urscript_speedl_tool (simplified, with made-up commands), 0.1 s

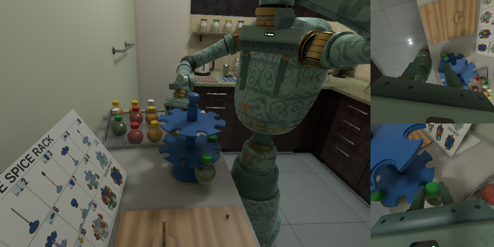R -33 377 781, -20 66 -72, -96 0 27, 35. L 168 119 461, -1 100 0, -93 -1 37, 60. Base. Camera 510, 2 42 91, 100 -4 0

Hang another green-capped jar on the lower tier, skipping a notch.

right: speedl(in_tool([0.036, -0.063, 0.038, 0.00, 0.00, 0.00]), a=5)
right: rq_move(255)
left: speedl(in_tool([0.000, 0.000, 0.000, 0.00, 0.00, 0.00]), a=5)
left: rq_move(115)
set_base([0.000, 0.000, 0.00])
